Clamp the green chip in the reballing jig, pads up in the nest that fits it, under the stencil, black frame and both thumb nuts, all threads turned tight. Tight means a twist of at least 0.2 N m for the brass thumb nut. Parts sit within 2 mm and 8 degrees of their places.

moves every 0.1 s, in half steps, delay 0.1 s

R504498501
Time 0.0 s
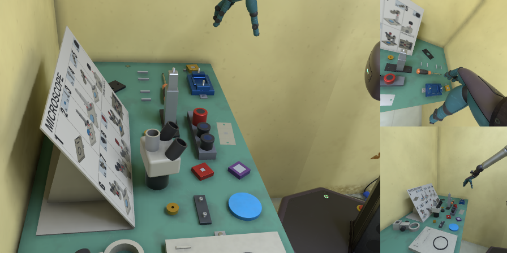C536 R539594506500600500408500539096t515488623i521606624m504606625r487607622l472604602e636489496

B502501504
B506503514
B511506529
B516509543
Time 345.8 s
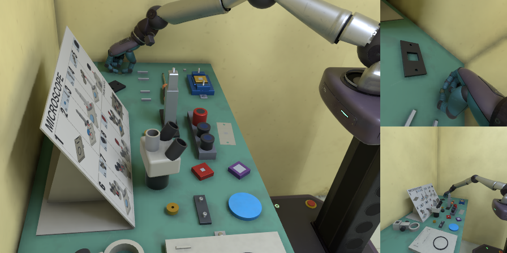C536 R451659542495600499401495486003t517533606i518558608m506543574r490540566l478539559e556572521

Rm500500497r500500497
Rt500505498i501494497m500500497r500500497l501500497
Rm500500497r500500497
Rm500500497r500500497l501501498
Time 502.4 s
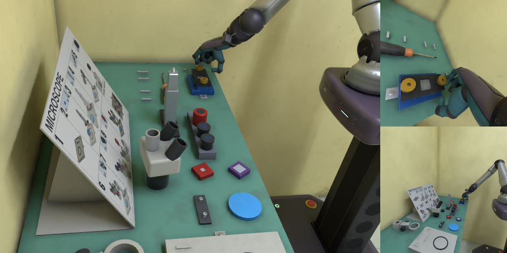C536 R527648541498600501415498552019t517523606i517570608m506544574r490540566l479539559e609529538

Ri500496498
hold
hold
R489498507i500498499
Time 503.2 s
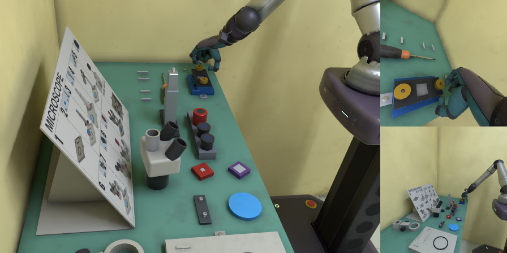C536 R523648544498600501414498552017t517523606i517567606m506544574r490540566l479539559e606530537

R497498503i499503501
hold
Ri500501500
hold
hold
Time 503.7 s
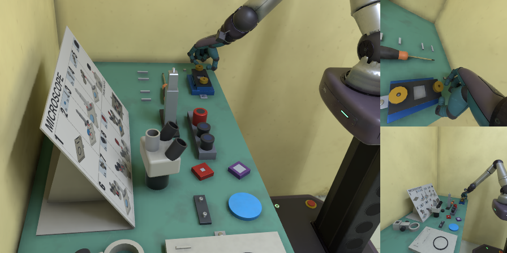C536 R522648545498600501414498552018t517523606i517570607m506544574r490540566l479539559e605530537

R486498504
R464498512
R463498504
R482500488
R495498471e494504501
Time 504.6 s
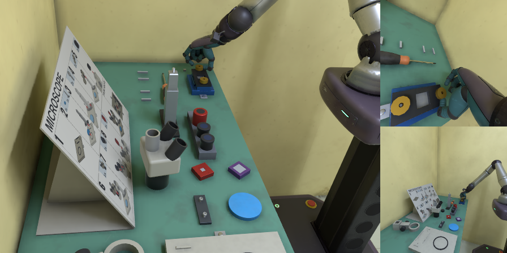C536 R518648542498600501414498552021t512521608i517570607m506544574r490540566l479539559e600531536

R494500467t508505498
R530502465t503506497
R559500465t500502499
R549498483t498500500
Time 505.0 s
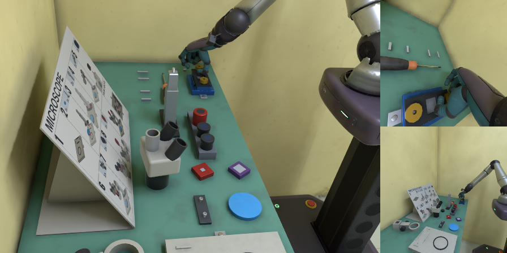C536 R517648536498600501414498551017t520525606i517570607m506544574r490540566l479539559e600530536

R525498507t497498501
R509500528e512502507
R514500540e518502509
R528500538i499499500
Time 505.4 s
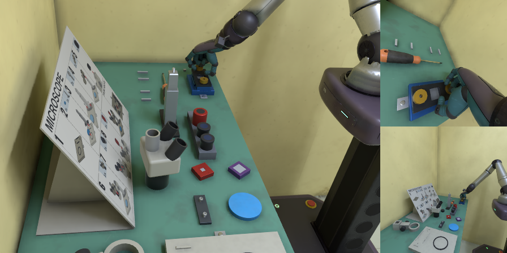C536 R521648536498600501414498551019t517524606i518571608m506544574r490540566l479539559e603530536

R543500527
R528500523i500495499
R499500527i501493499
R466498532
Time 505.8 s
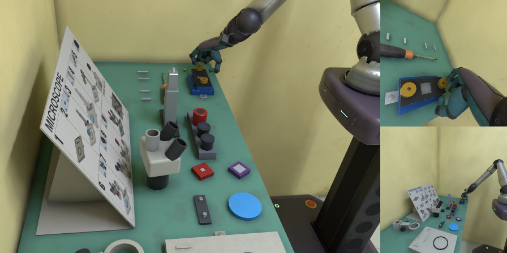C536 R525648542498600501414498552020t517523607i516573608m506544574r490540566l479539559e606529537

R444498532i500497499e459510493
R455498515i500501500e467508494
R479498491
R494498472
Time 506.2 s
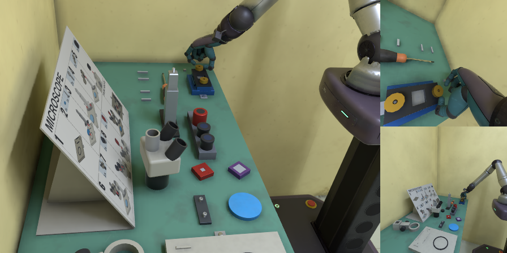C536 R518649546499600501414498552019t516522607i517569607m506544574r490540566l479539559e601530536

R489498460t502502499i500501500
R475498461
R461498471
R471496472t507503499
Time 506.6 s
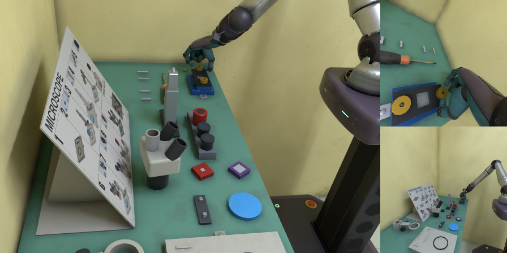C536 R518649541498600501414498552021t513521608i517570608m506544574r490540566l479539559e599530535

R494498469
R534500468t501505497e517492504
R559500465t499502499e534490509
R549498483t498499500e532494511
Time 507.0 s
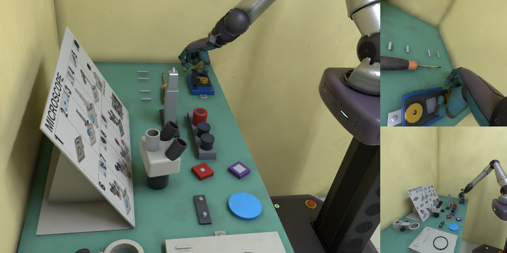C536 R517649536498600501414498552017t519525606i517570608m506544574r490540566l479539559e600530535

R525498507
R509500528
R514500540
R528500538i499498500
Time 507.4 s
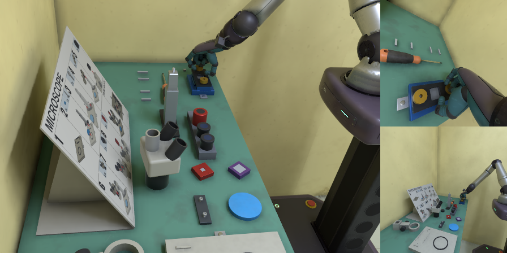C536 R521648536498600501414498551019t517524606i518572608m506544574r490540566l479539559e602529536

R543500527
R529500521
R500500526i501493498
R466498532
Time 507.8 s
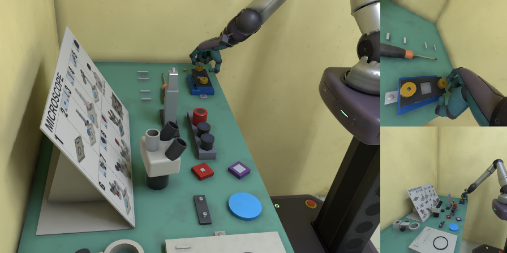C536 R525648542498600501414498552019t517524606i516572609m506544574r490540566l479539559e606528537

R442498533e458510492
R452498515i500501500
R478498492i500502501
R494498472
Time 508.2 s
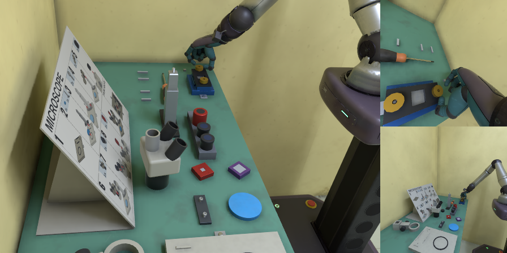C536 R518649546499600501414498552019t516522606i517569607m506544574r490540566l479539559e601530535

R490498458
R475498461t503501500
R461498471t505501500
R471498472
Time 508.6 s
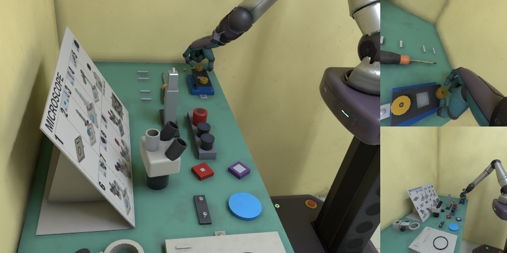C536 R517648540498600500414498551022t514520608i517570608m506544574r490540566l479539559e599530534

R497498469t505505498
R533500465t501505498e519494502
R557498464t500502499e537492509
R549500483t498500500e532494511
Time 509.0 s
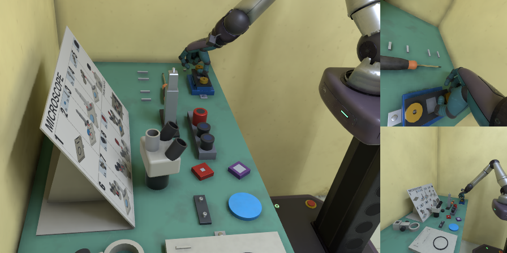C536 R517649536498600501414498552017t519525606i517570608m506544574r490540566l479539559e599529534

R525500507t498498501e518498507
R509500528e509500505
R513500541t499499500
R528500538
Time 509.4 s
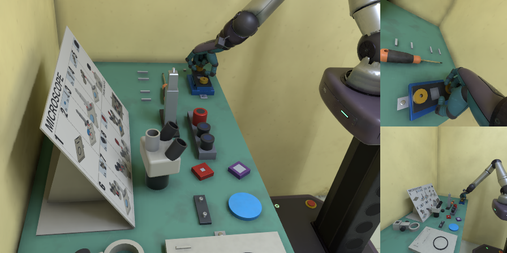C536 R521649536498600501414498551019t517524607i518571608m506544574r490540566l479539559e602529535

R543500527i499498499
R529500521i499495498
R499500527i500493498
R465498534
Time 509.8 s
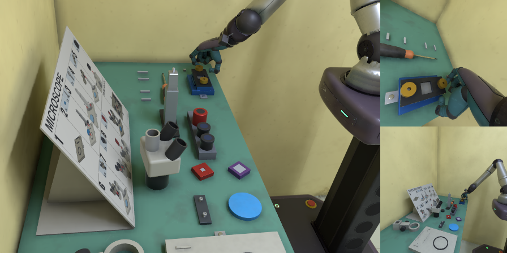C536 R525649542498600501414498552020t517523606i516573608m506544574r490540566l479539559e605528536

R442498533e459510490
R455498515i500501500e465508492
R479498491e484504497
R494498469
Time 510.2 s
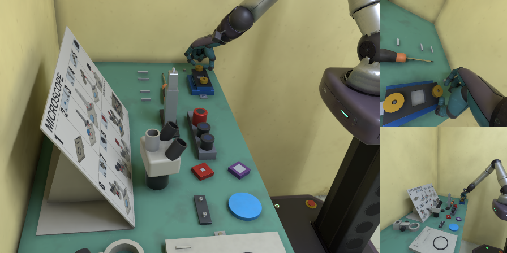C536 R518649546499600501414498552019t516522606i517569607m506544574r490540566l479539559e600529535

R491498460t502501500
R476498463
R461498471t505501500
R471498472t507503499
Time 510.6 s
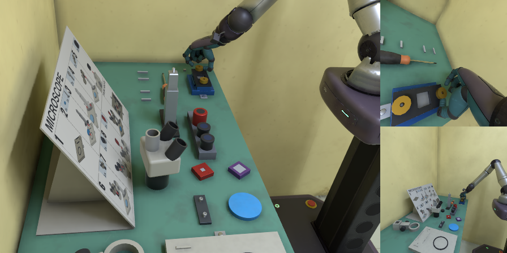C536 R518649541498600501414498552021t513521608i517570607m506544574r490540566l479539559e598529534

R495500468
R532500467t502505497
R559500465t499502499e535492510
R554498474t498500500
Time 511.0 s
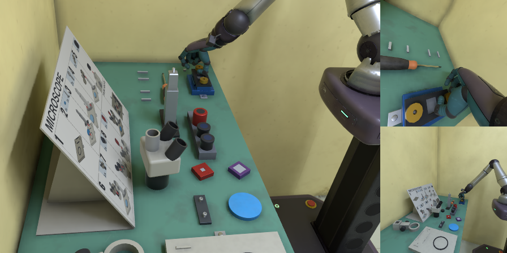C536 R517649536498600501414498552017t520525606i517570607m506544574r490540566l479539559e598528533

R537500486t498499501
R516498493
R510500498t499499500
hold
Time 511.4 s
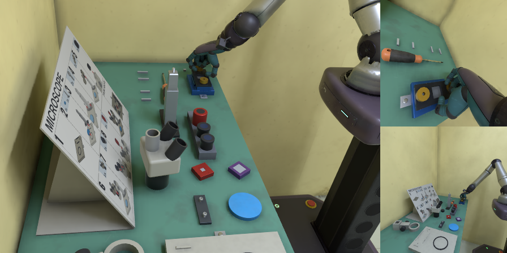C536 R522649534498600501414498551018t518524606i517572608m506544574r490540566l479539559e601528534

Ri499497500
R502498507
R496498517
R495498532
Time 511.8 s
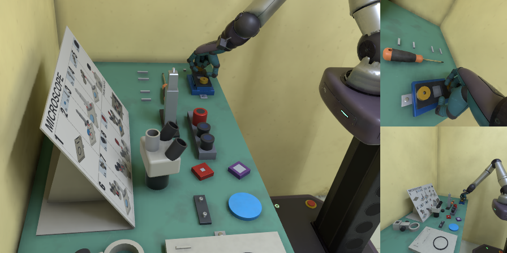C536 R522649534498600501414498551018t517524606i517570608m506544574r490540566l479539559e601528534

R502500542
R516498547
R536498542
R541498541i498502500
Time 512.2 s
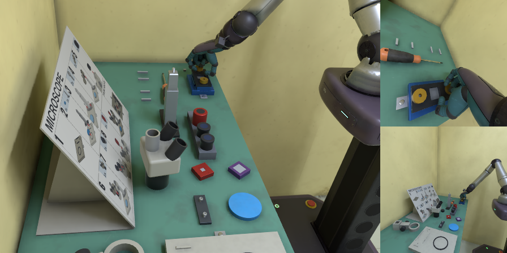C536 R521649536498600500413498549018t517524606i518570608m506544574r490540566l479539559e602528534

R525500551i498500500
R503500557i498494499e501506506
R481496518i499489497e483506496
R464492484i500497499e473502489
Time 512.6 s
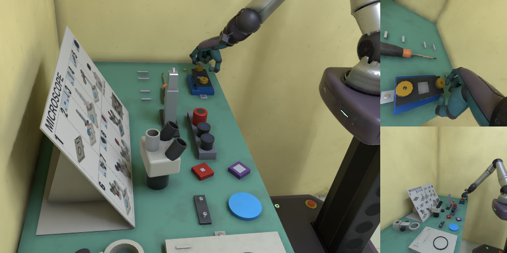C536 R523649544498600501414498551018t517523606i517570608m506544574r490540566l479539559e603528535

R473492473i500501500
hold
hold
hold
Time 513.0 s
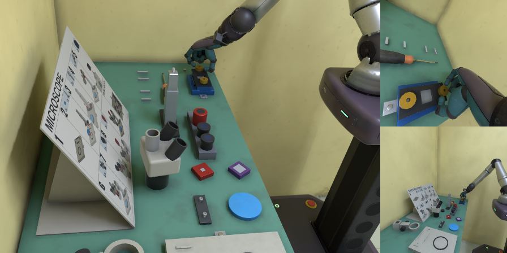C536 R520648540498600501414498552018t517524606i517570608m506544574r490540566l479539559e601528533

hold
Rt500502500i500498500
Rt501512500i502488500
R500500500
Rt500508500i500496500
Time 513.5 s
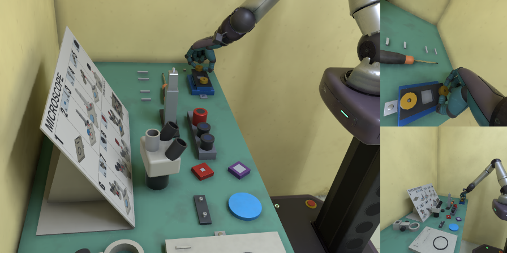C536 R520648540498600501414498552012t517528607i518565609m506544574r490540566l479539559e601527533

Rt500502497i500495496m500500499
Rt501511493i502487491m500500497r500500498l500501498
Rt502518489i504480487r500500497l501500497
Rt502519491i504482490m500500497l501501497
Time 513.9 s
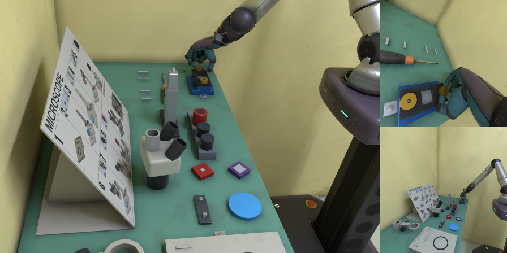C536 R519648540498600501414498552012t517528606i518565607m506544572r490540564l479539558e600528533

Rt503521490i504479489m500500497r500500497l501501498
Rt502521490m500500497r500500497l500500498
Rm500500497l500500498
Rm500500497r500500497l500500498
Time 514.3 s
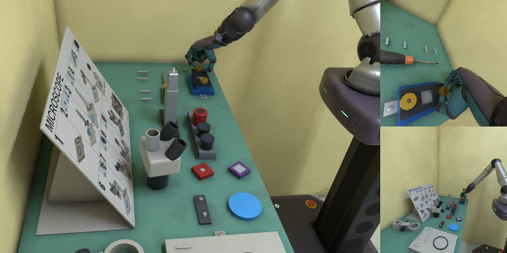C536 R519648540498600501414498552011t517528607i517565608m506544568r490540561l479540555e600528533

R501500498500502500500
R501500498500532500500t503522489m500500497r500501497l500501498
R501500498500574500500e457506480
R501500498502612501500
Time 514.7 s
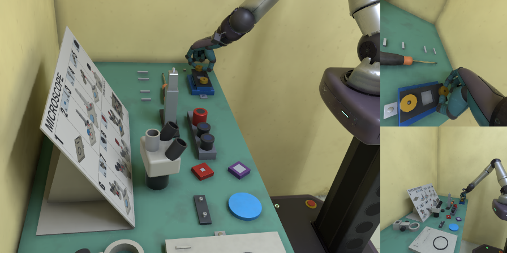C536 R519648540498600501422498563011t515528607i517565608m507544565r491541557l479541552e598527532

R503500500503634500500m500501498r499501499l500501499
R503500500501644498500e409536473
R506500499501646498500
R507500498500616497500t510522488r500502499l500500499
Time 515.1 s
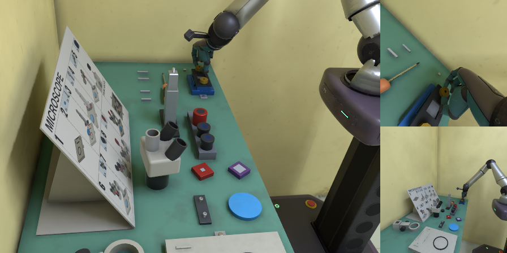C536 R519648540499600502484498599011t510528607i518564608m507545563r490541557l478542552e585532527

R508500496500572497500
hold
R508500496500514500500
hold
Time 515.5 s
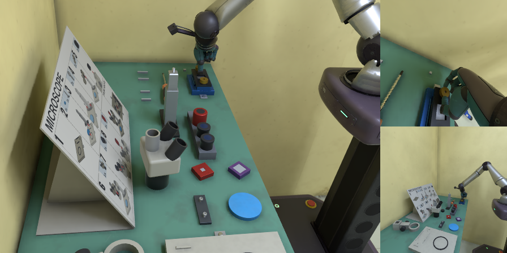C536 R520648540501600502514498599011t511528607i517564608m507545563r490543556l478542551e580535526

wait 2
Rt507515493i503486493
Rt502504499i501496499
R500498500t500498500i500501500
Rt499496500i499503500
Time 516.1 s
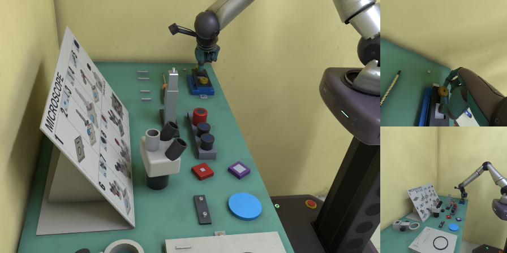C536 R520648540500600502515498599012t512528607i518565609m507545563r490543556l478542551e580535526

Rt500493500i498507500m500500501r500500501l500500501
Rt503494500i499507499m500499505r500498504l500499504
Rt504498500i500504499m500500506r500499503l500499503
Rm500500506r500498506l501498505
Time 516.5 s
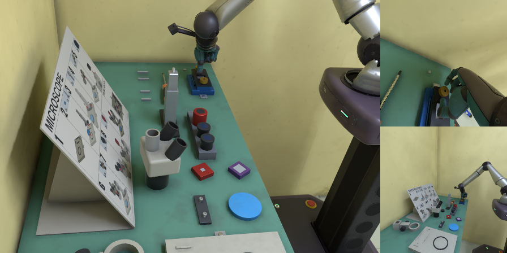C536 R520648540500600502516498599022t515522607i517572608m507545568r490542559l478541554e580535526

Rt502501500i500499500m500500506r500500504l501500503
Rm500499505r500500504l500500503
Rr500500502l500500502
Rr500500502
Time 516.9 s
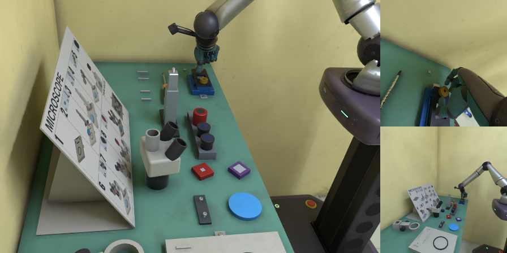C536 R520648540500600502516498599020t516522607i517571608m506544574r490541564l478540558e580535526

R501498498500488500500t501501499i500499500m500500501r500500502
R500500500500448500500r500500502l501500501
R502500501500406500500r500499501
R502500501500374500500e578460522
R503498500500360500500l500499501
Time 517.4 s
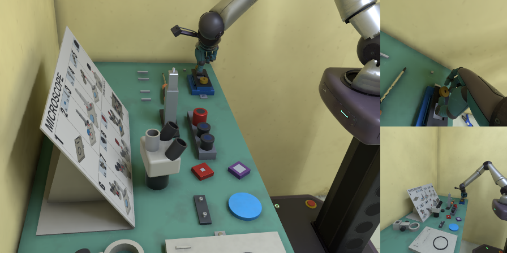C536 R519648541500600502477498597019t517523606i517570608m506544574r490540566l479540559e586531527

R503498497500356500500
R505498497500368500500t500505500i501492500e584482537
R508500496500406500500t500500501i502488500
R507498498t499500500i501493500
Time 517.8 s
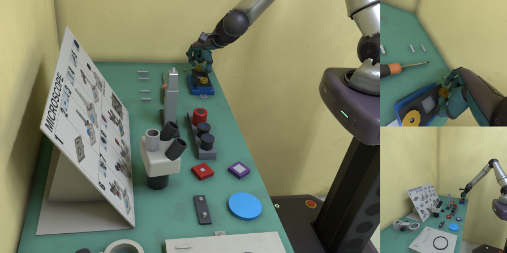C536 R519648540499600502423498564015t517525606i517566608m506544574r490540566l479539560e598528532

Rt500505498i500498497m500500498r500500499l500500499
R503500497499494502500t501514495i501491493m500500497r500500497l501500497
Rt502521492i503484489m500500497
Rt502517493m500500497r500500497l501501497
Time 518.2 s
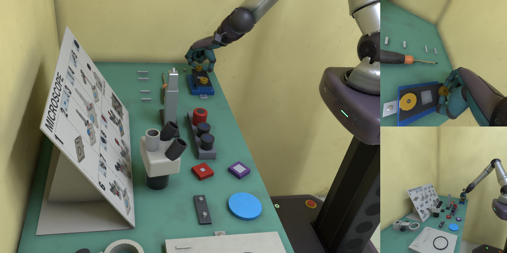C536 R519648540499600501414498552012t517528606i518565607m507544572r490540564l479539558e600528533

R501498498t502516494i503484492m500500497r500500497l501501497
Rt501511496i502488495m500500497
Ri502489495m500500497r500500497l500500498
Rt501509497i502490495m500500497l500500498
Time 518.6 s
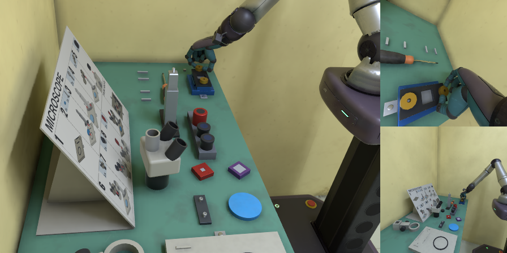C536 R519648540498600501414498552011t517528606i517565608m507544568r490540561l479540555e600528533

Rm500500497r500501497l500500498
R501500498500514500500m500500497l500501498
R501500498500552500500m500500497
R501498498500594500500m500501498r499501499e443508472
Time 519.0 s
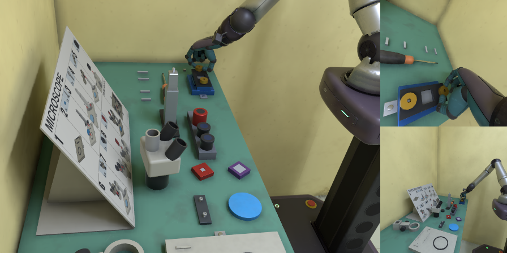C536 R520648540498600501416498554011t516528606i518565608m507544565r490541558l479540552e599528533

R501498498500626500500t503511495i502487494l500501499
R501498498501626498500t504514494i502486493r500501499
R501500496501592498500t506516492i503484492r500501499
R501500496t507519491i503483491
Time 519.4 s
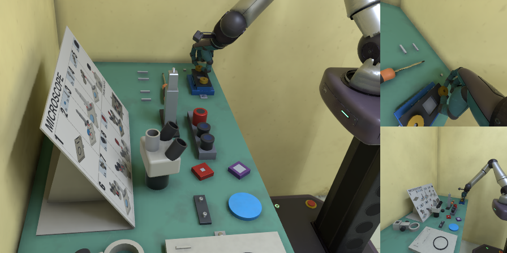C536 R520648540499600501462499593011t512528607i518564607m507545563r490542557l478541551e588530528

Rt509521489i504482489r500501499
Ri504481489
hold
Rt510519490i504483491
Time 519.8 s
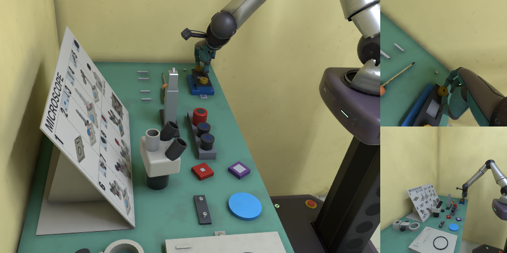C536 R520648540500600501475499597010t511529606i518564607m507545563r490543556l478542551e587530527

Rt504509496i501492496
R493498497t498500500i497500500
Rt497497500i492503499
Rt498495500i497504500
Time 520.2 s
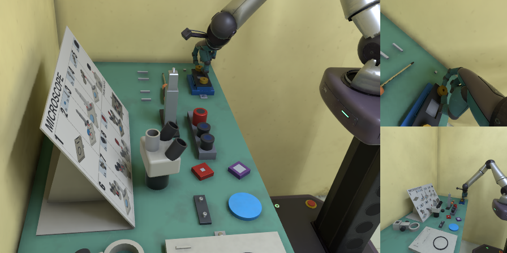C536 R520648540500600502476498597012t510528607i519566608m507545563r490543556l478542551e586531527

Rt501493501i498506499m500499504r500499502l500499502
Rt504496500i498505500m500500506r500498506l500498505
Rt506498500i499503500m500500506r500500505l500499504
Rt505500499m500500506r500499503
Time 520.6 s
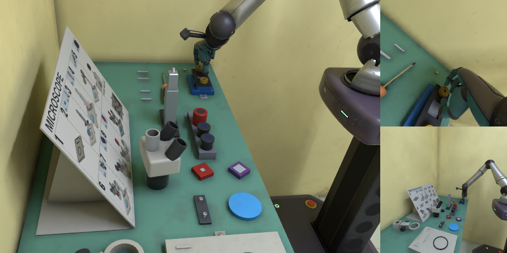C536 R519648540500600502476498597021t512522607i517571607m507544568r490541560l478540554e586531527

Rm500499505r500500502l500500502
hold
Rm500500502r499500503
Rt501501500i500498500r500499504l501499503
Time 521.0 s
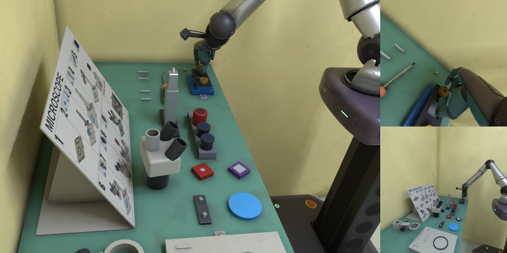C536 R520648540500600502476498597020t516522606i517572607m507543573r490541562l478540557e586531527

R501490498t500502500r500499503
R501476498t501505499i501495499m500500498r500500499l501500500e513490500
R503460500t500503499i500498499m500500499r500500499l500500499
R503448500t500497501i500504500l500501500
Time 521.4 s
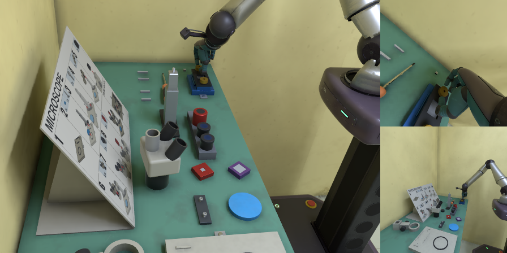C536 R519646540500600502476498597016t517525606i517568607m507544573r490540565l479539558e588529527

R509428502t499491502i499509501m500500501r500500501l500500502
R519408502t499491501i499509501m500500502r500500502
R533392504r500500501
R549388506
